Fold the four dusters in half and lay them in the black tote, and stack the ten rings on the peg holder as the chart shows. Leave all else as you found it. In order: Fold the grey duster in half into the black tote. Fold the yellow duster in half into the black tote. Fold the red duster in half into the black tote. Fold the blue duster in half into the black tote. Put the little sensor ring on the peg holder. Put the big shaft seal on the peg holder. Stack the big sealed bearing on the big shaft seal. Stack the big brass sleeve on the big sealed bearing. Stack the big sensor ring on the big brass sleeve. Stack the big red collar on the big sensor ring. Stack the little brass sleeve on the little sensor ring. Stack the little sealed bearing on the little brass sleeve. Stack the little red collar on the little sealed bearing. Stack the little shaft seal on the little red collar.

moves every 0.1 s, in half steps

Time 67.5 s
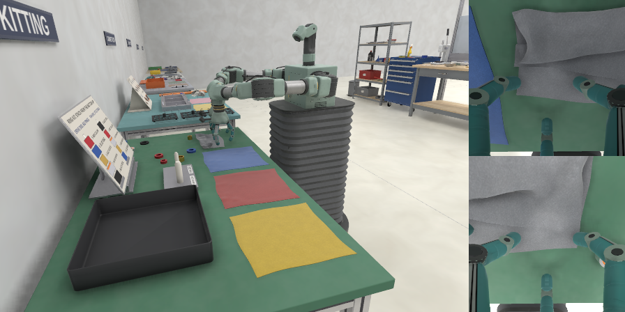C521 R469616637500600500528500596081t500451647i542525647m458524647e487545705 L474617601500600500431500573081t500549646i542476646m458476647e526547554

L502502499
hold
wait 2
R503500500 L503500500
R503504500 L503502500
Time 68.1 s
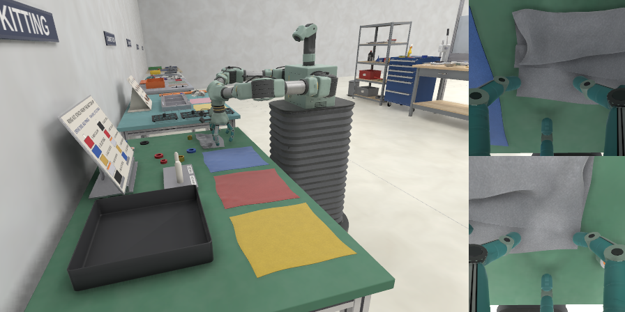C521 R469617637500600500528500596081t500451647i542525647m458524647e487546705 L474617601500600500431500573081t500549646i542476646m458476647e526547554

R503506500 L503506500
R501506502 L503506500
R501506502 L501506502
R501506502 L503506503
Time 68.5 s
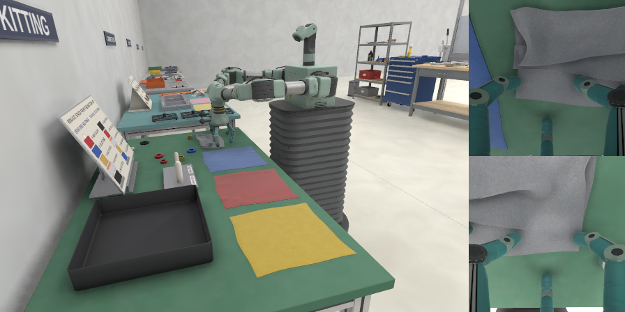C521 R468619637500600500528500596081t500451647i542525647m458524647e487547705 L474619600500600500431500573081t500549646i542476646m458476647e526548554

R503506500 L503506503
R503506500 L503506500
L503508500
hold
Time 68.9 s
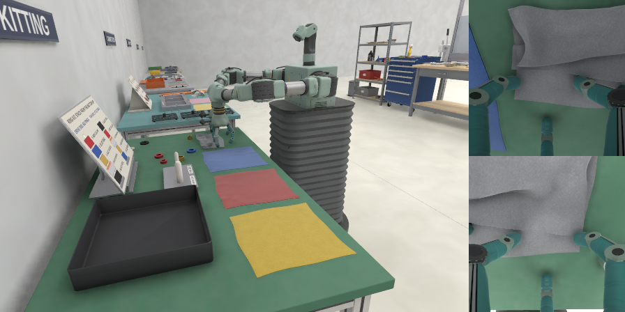C521 R469619637499600500528500596081t500451647i542525646m458524647e487547704 L474619601500600500431500573081t500549646i543476646m458476646e526549554

R501506502
L503506500i499500501
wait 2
Rt500508500i493496501m507496500 Lt500491500i492504500m507504500
Rt500512500i490494501m510494500 Lt500488500i489506500m511506500
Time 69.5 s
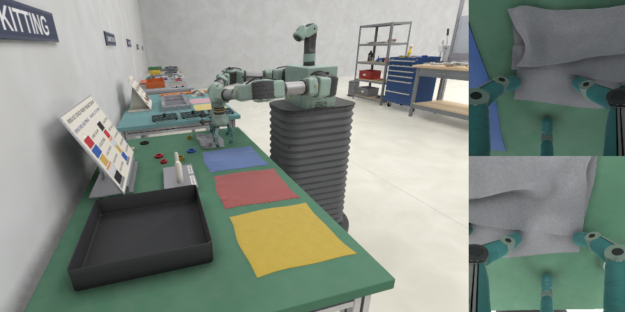C521 R468619637499600500528500596077t500455647i542524647m460523647e487547704 L474619601500600499431500573078t500546647i542476646m459477646e526549554

Rt500512500i490494500m511494500 Lt500488500
Rt500512500i501500500m511494500 L503504500t500488500i501499500m510506500
R504504499t500501500i498499500m502499500 Lt500488500m510506500
Rt500507498i488493498m510495497 L504506499t500494499i491506499m506504499
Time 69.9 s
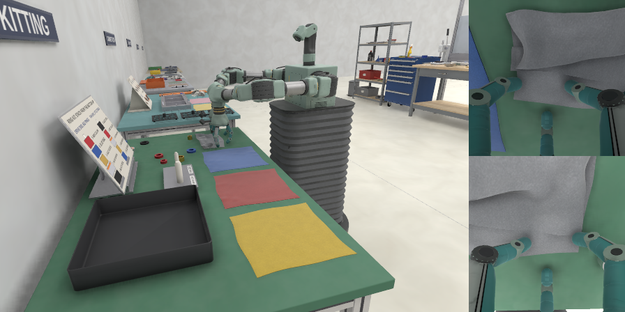C521 R468619638499600500528500596063t500466647i541524647m468518647e487547704 L474619601499600500431499573061t500536647i540476647m472484646e526549554

Rt500513496i478487496m517490494 Lt500487496i480513496m513507495
Rt500517494i474485493m521488492 Lt500481493i473517492m519510491
R504504499t500514495i478487493m516490493 Li476514493m516509493
R503498500500500500500t500493504i504502504m492504505 L503498500500500500500t500489497i484509495m512507496
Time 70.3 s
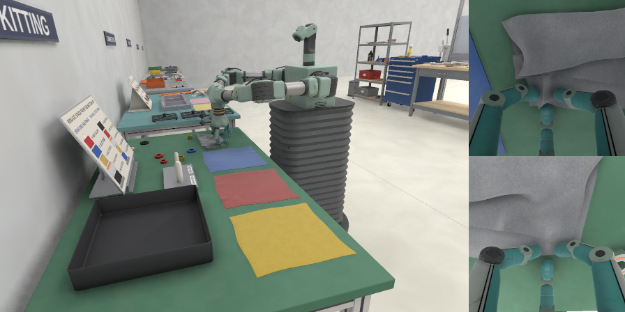C521 R468620637500600500528500596016t500483641i516509640m489506639e487548704 L474620600500600500431500573015t500518641i515492640m489494639e526549554

Rt500492505i506504505m492505506 Lt500493499i492505498m507504499
Rt500499502i498499501m500500502 Lt500493499i494503499m506503499
Rt500510496i486492494m515492493 Lt500494499i495503499m506503499
Rt500514494i483490492m518490491 Lt500494499i494503499m506504498
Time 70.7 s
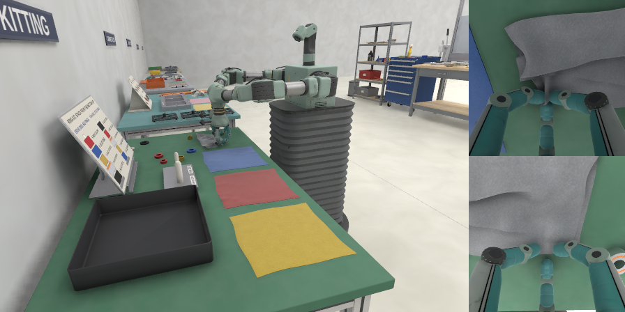C521 R468620637500600500528500596012t500484643i513507641m490506641e487547704 L474620600499600500431500573004t500512641i510495640m494496640e526549554

Rt500493503i506504504m491505504 Lt500494499m507504497
Rt500485505i515509506m482510507 Lt500496500i497501500m504502499
Ri515509506 Lt500499501i500499501m501501501
Rt500489503i509505503 L503498500t500501502i502498503m499499502
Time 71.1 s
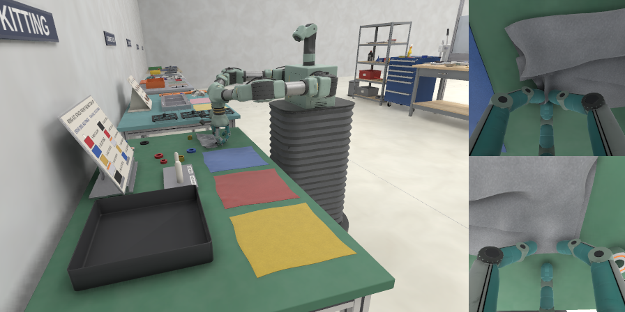C521 R469620637499600500528500596034t500475645i521512645m477513646e487547704 L474620600499600500431500573004t500511643i510494642m493496642e526549554

Rt500492502i506504502 Lt500502502i503498503m497499503
Rt500493502i506504502 Li504498503m497498503
Ri506504502 Lt500501501m497499502
Rt500495502i506503502 Lt500501501i503498501m498499501
Ri506503502 Lm498499501
R501500502t500488501i513507501m494504500 Lt500502501i503498501m498499501
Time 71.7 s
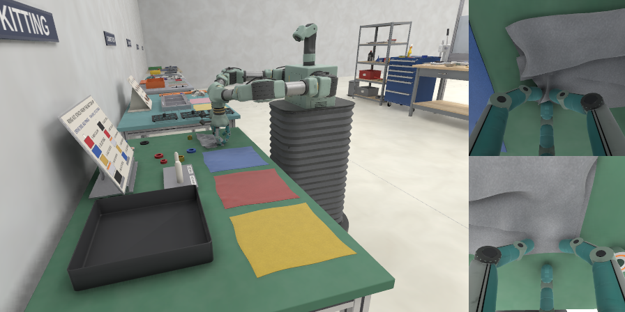C521 R469619637499600500528500596041t500471647i524514646m476514646e487547704 L474620600499600500431500573011t500512645i514492645m490494645e526549554

Rt500477499i522512500m486508500 Lm498499501
R501498502t500467498i531517498m480511500
R501496502t500470496i530517496m483510500
R500492503t500492499i524515496 Li502499501
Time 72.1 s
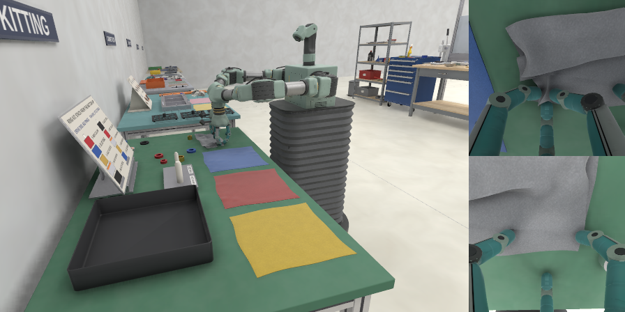C521 R469619637499600500528500596097t500438645i551529646m458524647e487547704 L474620600500600500431500573013t500513645i515491645m488493646e526549554

R501490502t500506501i503502500 Lt500502502
R503488500t500510502i491495502
R504490499i488493503
R506492498
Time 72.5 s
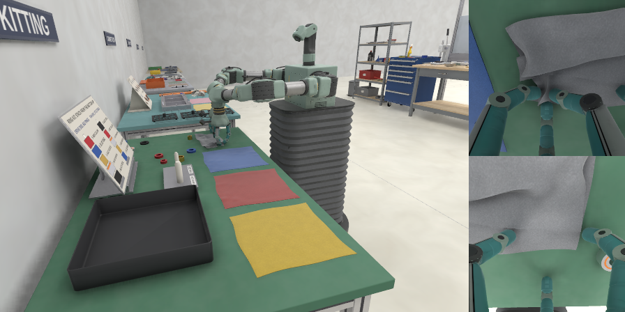C521 R468618637499600500528500596097t500445646i552530646m453527646e487546704 L474619600499600500431500573013t500512645i516491645m488493646e526549554

Ri496498501
R507496499
R507498499
R507498499
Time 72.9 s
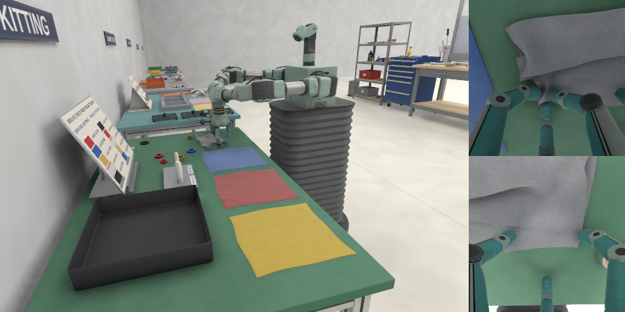C521 R469617637499600500528500596093t500445646i548528647m453527646e487546704 L474619600499600500431500573013t500512645i516491645m488493646e526549554

R506498498
R506498498
R506498498
R507500499
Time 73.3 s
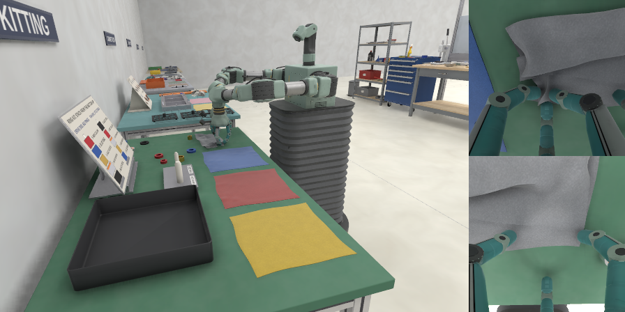C521 R470617636499600500528500596093t500445646i548528647m453527646e487546704 L474619600499600500431500573013t500512645i516491645m488493646e526549554

R506502500
R503502500
R501502502
hold
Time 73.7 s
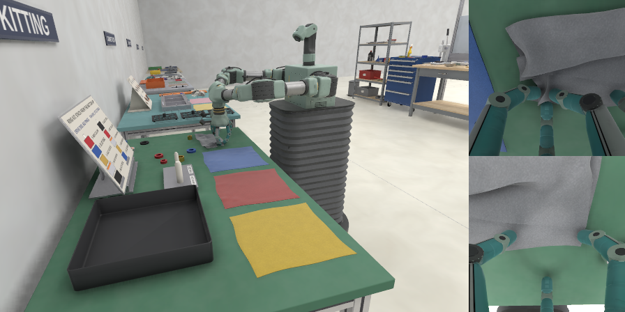C521 R470618636500600500528500596093t500445646i548528647m453527646e487546704 L474619600499600500431500573013t500512645i516491645m488493646e526549554

hold
hold
R503500500
R503502500
R503506500
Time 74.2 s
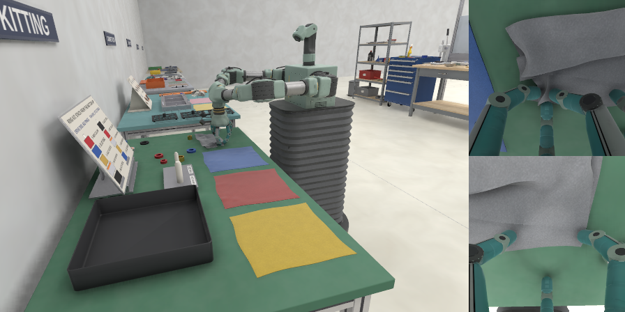C521 R471619636500600500528500596093t500445646i548528647m453527646e487547704 L474619600499600500431500573013t500512645i516491645m488493646e526549554

R501508502
R500510500
R501510502
hold
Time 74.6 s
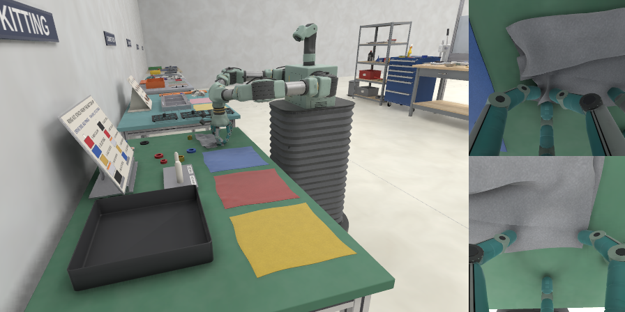C521 R471619636499600500528500596094t500445646i548528646m453528646e487547703 L474619600499600500431500573014t500513646i516491646m488493646e526549554

R501508502499500498500i499499500
Ri499498500
hold
Ri499498501m499499501
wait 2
R501506502t500505500i495496500m504497500
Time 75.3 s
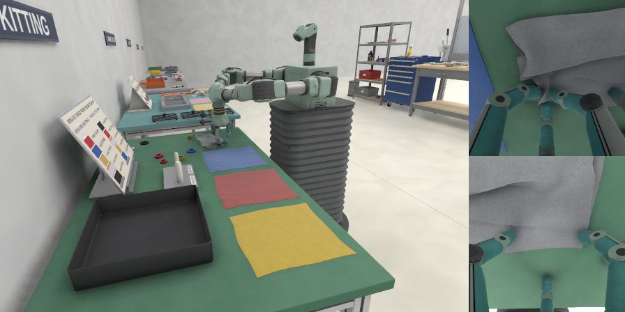C521 R470619636500600501528500596094t500445646i547528646m453528646e487547703 L474619600499600500431500573014t500512646i516491646m488493646e526549554

hold
hold
R500506500t500505500i492495500m508496500
Rt500511499i484490499m516491499
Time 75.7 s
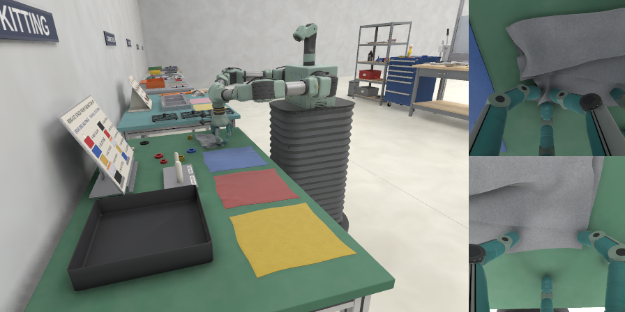C521 R470619636500600500528500596088t500450646i546528646m455526646e487547703 L474619600499600500431500572014t500512646i516491646m488493646e526549554

Rt500518498i475485496m525486496
Rt500516498i477485496
Rt500511499i484490498m511493498
Rt500498501i508504503m490505503
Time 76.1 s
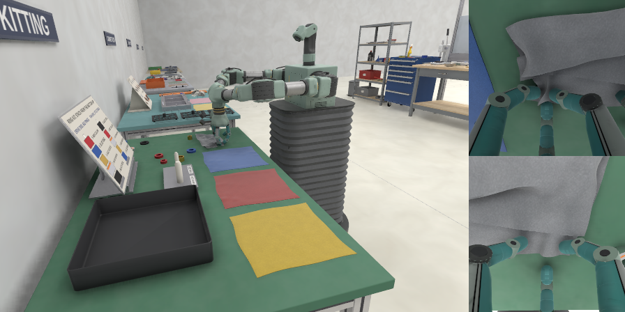C521 R470620636499600499528501596045t500462645i523514643m476514643e487548703 L474619600499600500431500573014t500512646i516491646m488493646e526549554

Rt500487502i519511504m481511504
R501498502500500500500t500485501i518510502 L501498502
Rt500486501i517510502m487508501
Rt500493500i515509501m489506500 L501498502
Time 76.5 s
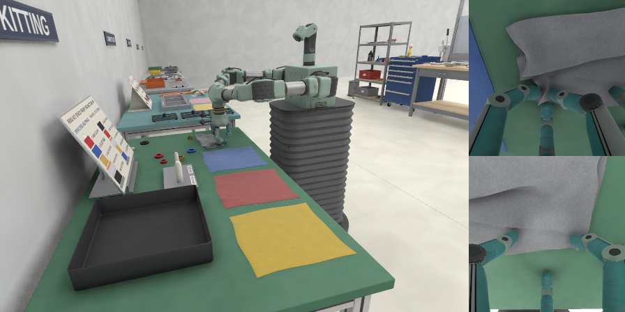C521 R470619636499600499528501596080t500447647i538523646m460523646e487547703 L474619600500600500431500573014t500512646i516491646m488493646e526549554

Rt500501500i512507501m491505500
Rt500504499i512506500
Rt500502500i503501501m501499500
Rt500505500i498498500m504498500
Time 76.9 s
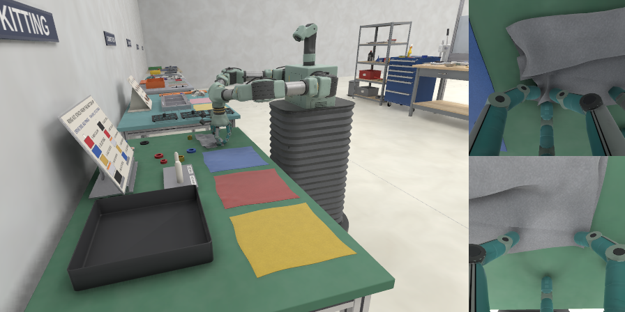C521 R470619635499600500528501596087t500449647i543525646m454526646e487547703 L474619600499600500431500573014t500513646i517491646m488493646e526549554

Rt500505500i496498500
R498500501t500505500i496497500m505498500
Rt500504500m505498500
Rt500502500m505498500
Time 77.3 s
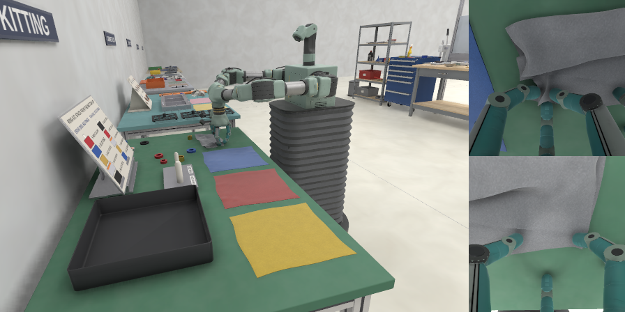C521 R469619636499600500528500596078t500455647i541524646m458524646e487547703 L474619600500600500431500573014t500513646i517491646m488493646e526549554

Ri500499500m500499500
Rt500504500i494496500m505497500
Rt500510498i487492498m512493498
Rt500515497i481488496m518489496
Rt500496501i500500501m499501501
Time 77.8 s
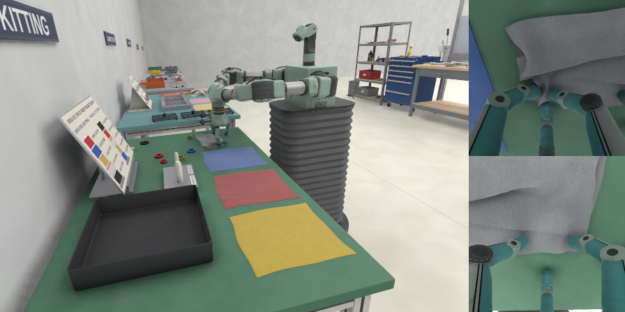C521 R469620636499600500528501596055t500465645i531518645m469518645e487547703 L474619600500600500431500573014t500513646i517491646m488493646e526549554

Rt500491502i508504502
R501498502t500489501i511506502
Rt500499500i504502501m499500500
R498504501i500500501m502498500
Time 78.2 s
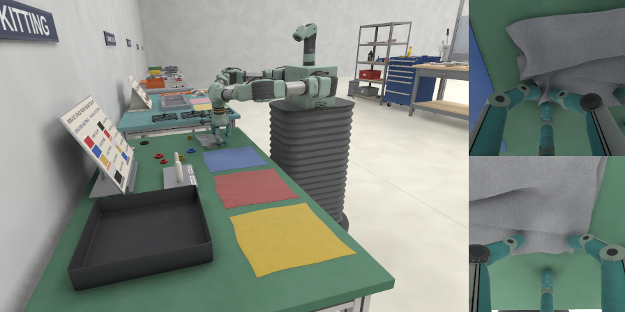C521 R469619635499600499528501596067t500457646i535520646m465521646e487547703 L474619600499600500431500573015t500513646i517491646m488493646e526549554

Rt500510499i490494499m510494498
R498506501t500515497i482490495m518489495
R500506500t500516496i479487493m520488493
Rt500509498i485491496m511494497
